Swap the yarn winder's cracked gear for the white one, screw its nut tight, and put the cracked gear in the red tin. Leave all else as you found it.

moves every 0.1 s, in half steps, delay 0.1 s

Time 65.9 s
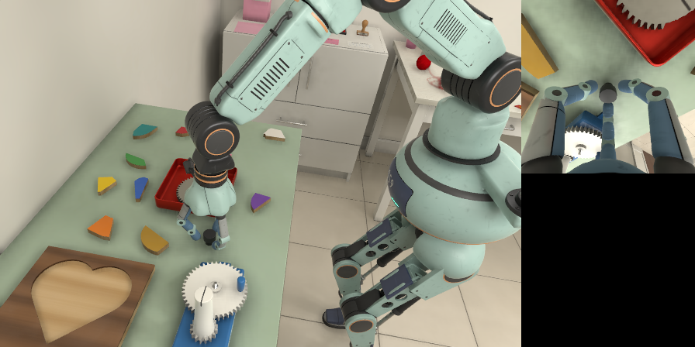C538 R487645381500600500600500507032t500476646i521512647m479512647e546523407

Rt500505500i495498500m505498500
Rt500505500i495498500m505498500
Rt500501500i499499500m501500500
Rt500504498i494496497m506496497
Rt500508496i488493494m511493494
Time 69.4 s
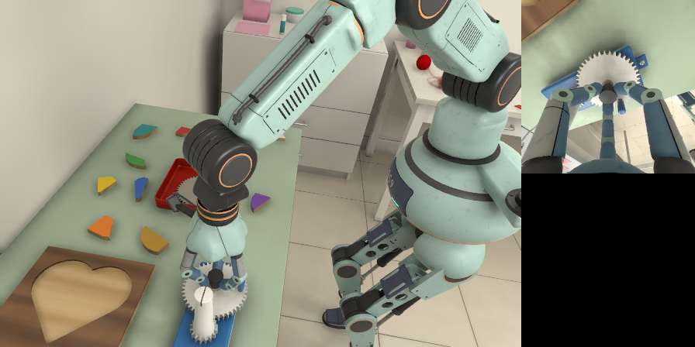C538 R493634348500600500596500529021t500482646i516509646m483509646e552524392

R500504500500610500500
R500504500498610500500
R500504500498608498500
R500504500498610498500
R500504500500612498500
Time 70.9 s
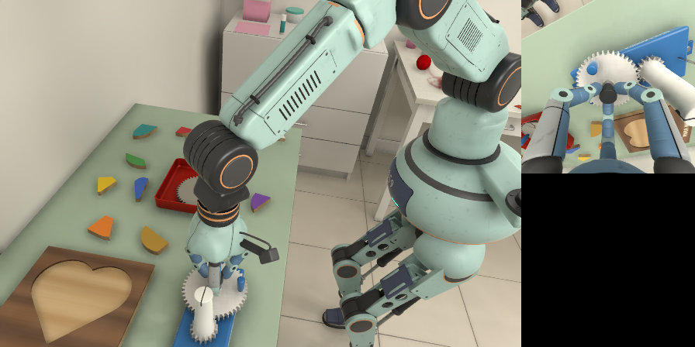C538 R493634348500600500405500469021t500482646i516509646m483509646e552524392

R500504502500612498500
R500504500500612498500
R500506500498612500500
R500506500498612500500
R500504500500610500500
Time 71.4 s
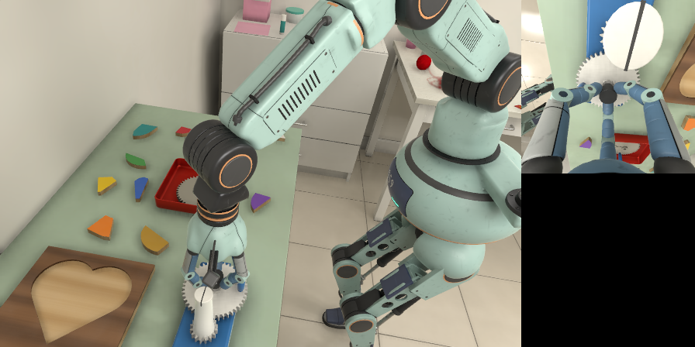C538 R493634348500600499426500567021t500482646i516509646m484509646e552524392

R500504500500610500500
R500506500500610500500
R500506500498610498500
R500504500498612498500
R500504500500610500500
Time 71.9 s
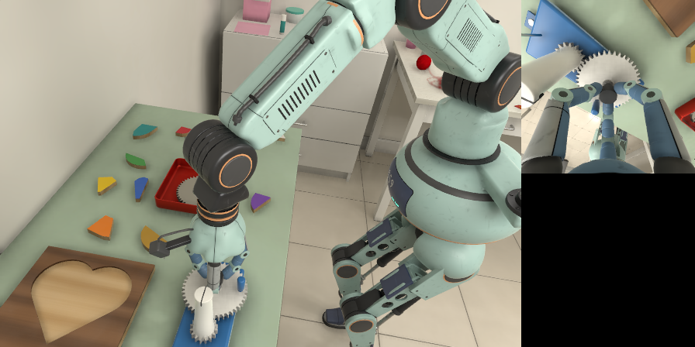C538 R493634348500600499521501598021t500481646i516509646m484509646e552524392

R500506500500604500500
R500506500500566500500
R500504500500524500500
hold
hold
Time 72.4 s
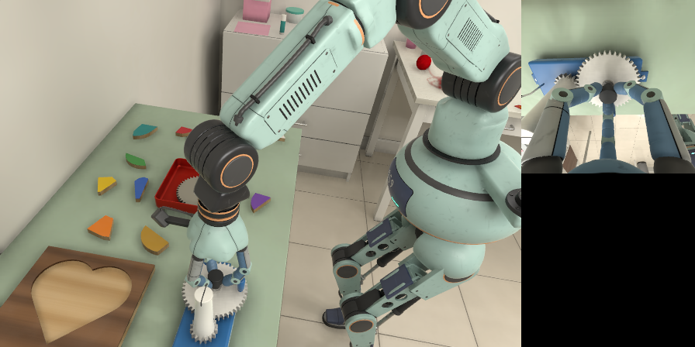C538 R493634348499600500565501576021t500481646i516509646m484509646e552524392

R500502500t500505498i493496497m506495497
R500498500500496498500t500501500i499500500m501500500
R500486502500482498500t500498500i502501500m498501500
R501476506500464500500t500496500i503502500m497502500
R501480504502434502500
R500492502502404502500m498501500
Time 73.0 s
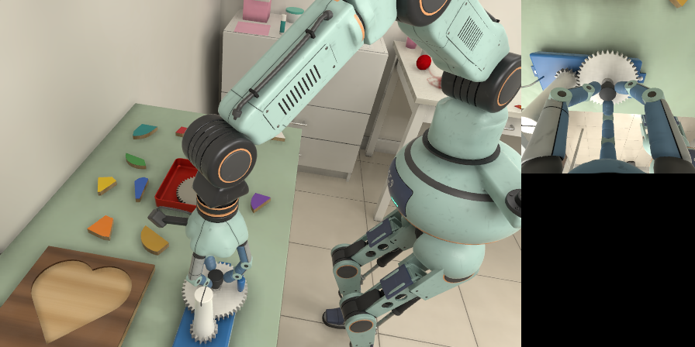C538 R493631349500600500548500588028t500478647i519511647m481511646e553522393

R500500500500394500500i502501500
R500500500500390500500t500499500m499501500
R500500500502390500500
R500500500502392500500
R500500500500390500500
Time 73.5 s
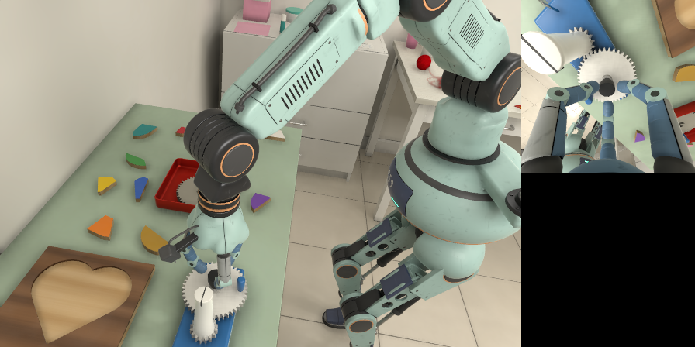C538 R493630349500600500450500587032t500476647i521512647m479512647e553522393

R500500500500392500500
R500500500500392500500
R500500500500390500500
R500500500500390502500
R500500500502392502500
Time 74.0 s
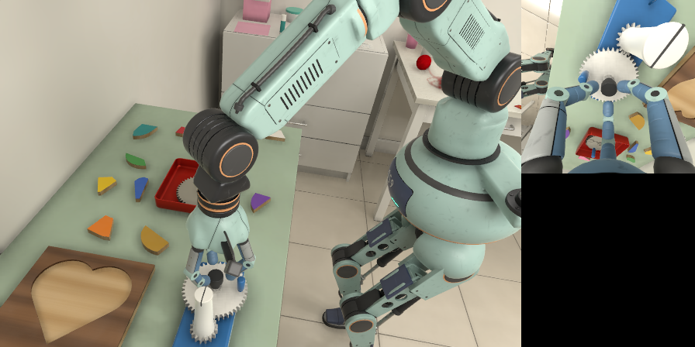C538 R493630349500600500400500500032t500476647i521512647m479512647e553522393

R500500500502392500500
R500502500502390500500
R500500500500390500500
R500500500500390500500
R500500500502390500500
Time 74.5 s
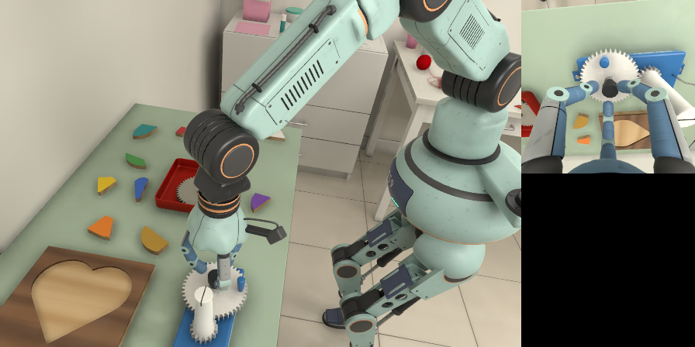C538 R493630349500600500449500414032t500476647i521512647m479512647e553522393

R500500500502392502500
R500500500500392502500
R500500500500390500500
R500500500502392500500
R500500500502392500500
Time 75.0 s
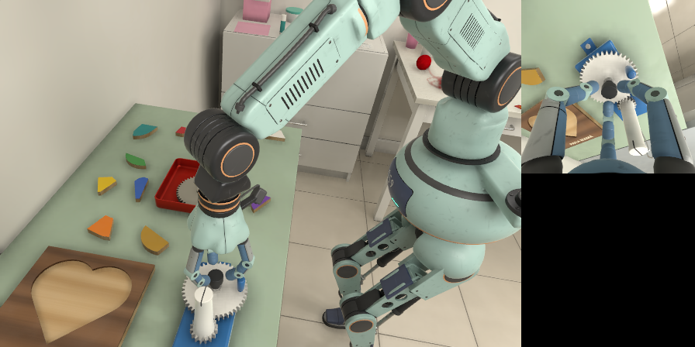C538 R493630349500600500549500413032t500476647i521512647m479512647e553522393

R500500500500390500500
R500502500500394500500
R500512498500420502500
R499522494500450502500
R499516496500476500500
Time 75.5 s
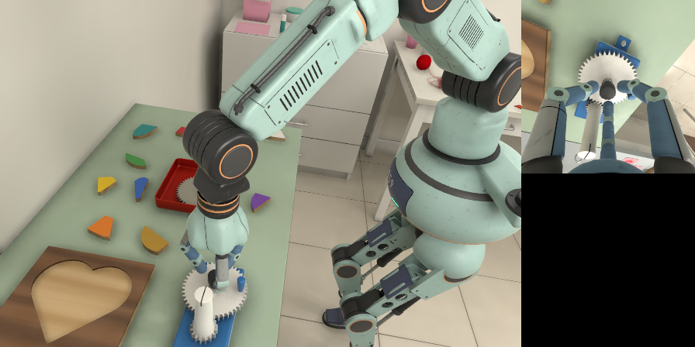C538 R493632349500600500598500482032t500476647i521512647m479512647e552524392

hold
hold
R500500500500504500500t500505500i495498500m504497500
hold
R500502500500504500500t500505500i495497500m504497500
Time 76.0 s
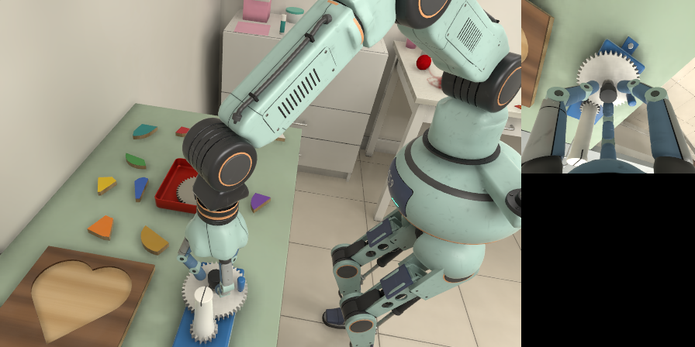C538 R493633348500600500599500488028t500478647i519511647m481511647e552524392

R500500500500504500500t500505500i498499500m505497500
R500500500500504500500t500502499i497498499m503498499
R500502500500510500500t500506497i491495496m508495496
R502502500500546500500t500509495i487492493m512493493
R500500500500586500500t500507497i489494495m510494495
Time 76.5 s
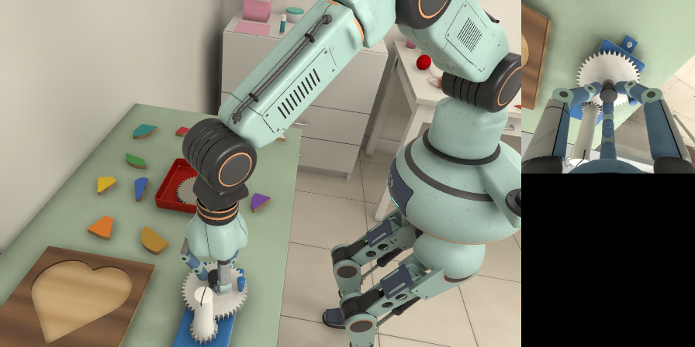C538 R493634348500600500598500478022t500481647i517509647m483510647e552524392

R500500500500604500500t500507497i490495495m509495495
R500500500500608500500t500508496i488495494m510494494
R500500500498608498500t500509496i487494494m511493494
R500500500498606498500t500510495i486493492m513492493
R500500500500604500500i486493493
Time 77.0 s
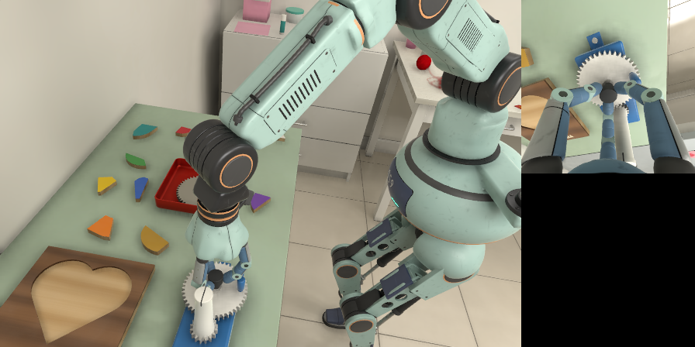C538 R493634348500600500545500411022t500481646i517509646m484509646e552524392

R500500500500606500500
R500500500498606500500t500510496
R500500500498606500500
R500500500500606500500
R500500500500608498500
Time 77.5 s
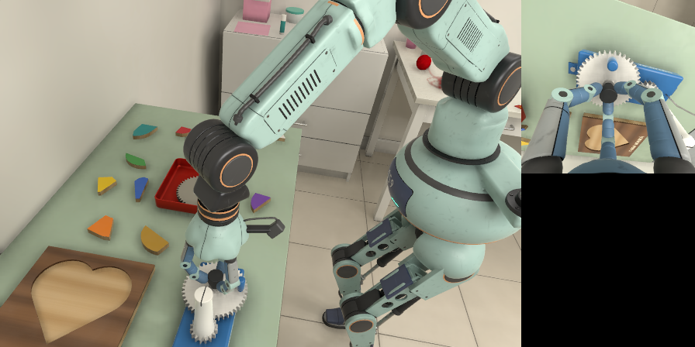C538 R493634348500600500440500420021t500482646i517509646m484509646e552524392

R500500500498608500500
R500500500498608500500
R500500500498606500500
R498500500500606500500i485494493
R500500500500606500500
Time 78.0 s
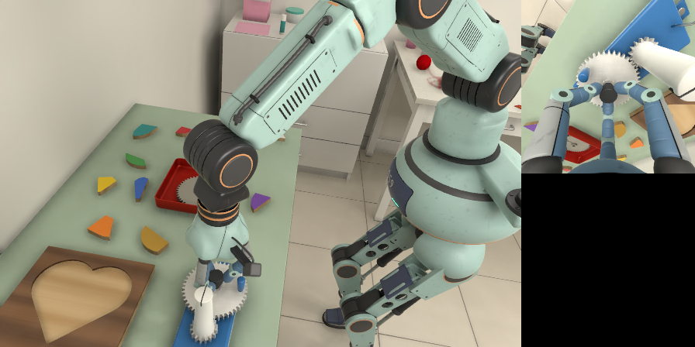C538 R493634348500600500400500499021t500482646i517509646m484509646e552524392

R500500500498608500500
R500500500498606500500
R498500500498606500500
R498500500500606500500
R500500500500606498500
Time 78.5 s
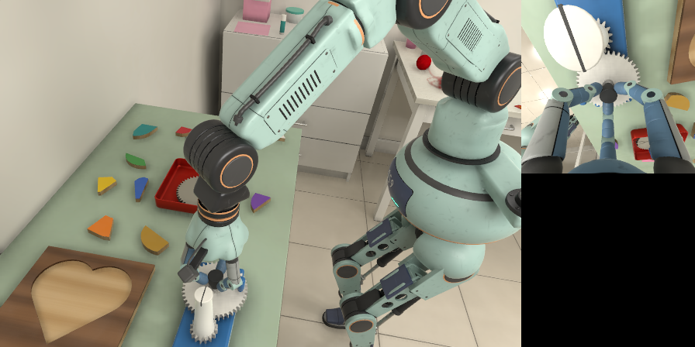C538 R493634348500600500455500589021t500482646i516509646m483509646e552524392

R500500500498606500500
R500500500498606500500
R500500500500604500500
R500500500500598500500
R500500500500562500500
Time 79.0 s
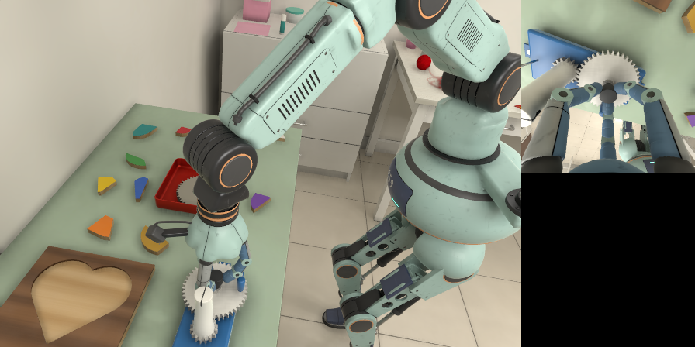C538 R493634348500600500550500586021t500482646i516509646m484509646e552524392

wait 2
R500500500500500500500
hold
Rt500508497i489495495m509494496
R500500500500498500500t500503499i496498499m503498499
R500498502500494500500t500499500i501501500m499501500
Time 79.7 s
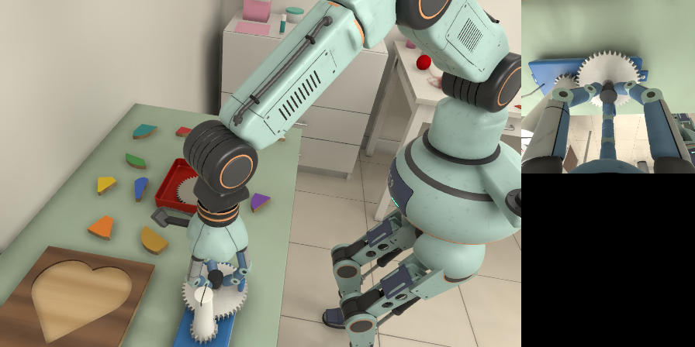C538 R493634348500600500565500576022t500481646i517510647m483509646e552524392

R501488504500482500500t500497500i503502500m498502500
R501478506500466500500t500496500i503502500m497502500
R501480504500434500500
R500492502502404500500i502501500
R500500500502394500500
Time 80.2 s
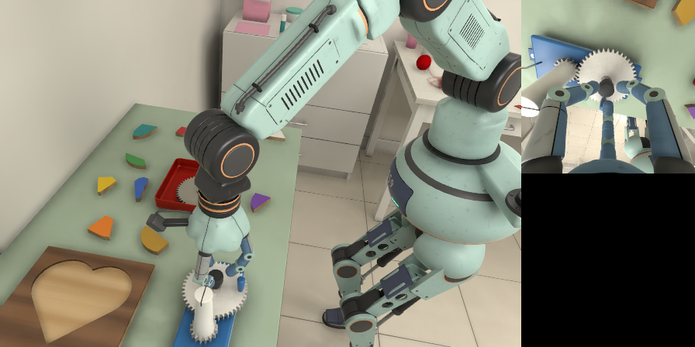C538 R493630349500600500521500598031t500477647i520512647m480511647e553522393

R500502498500390500500t500499500
R500500500500390500500m499501500
R500500500500392500500
R500500500500390500500
R500500500502392500500
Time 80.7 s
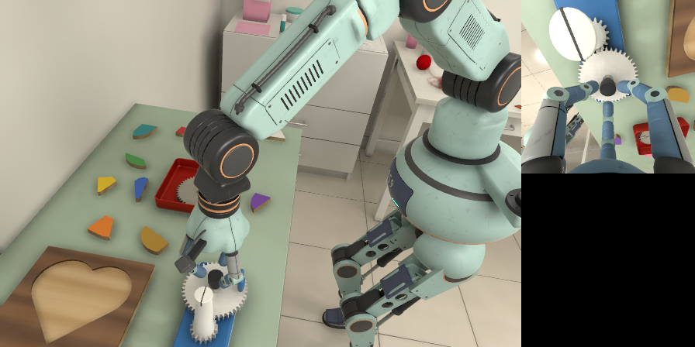C538 R493631349500600500427500568033t500476647i521512647m479512647e553522393

R500500500502388502500
R500500500500392500500
R500500500500392500500
R500500500500392500500
R500500500502390500500
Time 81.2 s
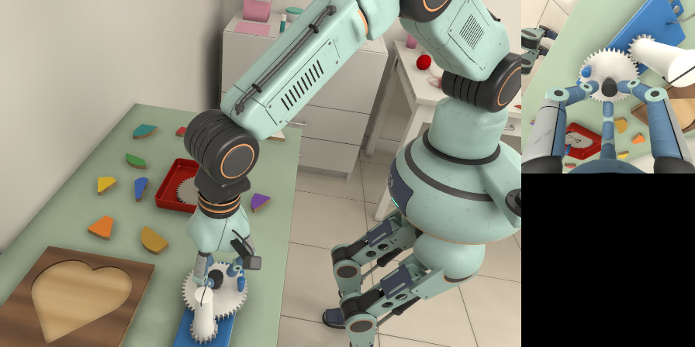C538 R493631349500600500402500480033t500476647i521512647m479512647e553522393

R500500500502392500500
R500500500500390500500
R500500500500390500500
R500500500500392502500
R500500500502392502500
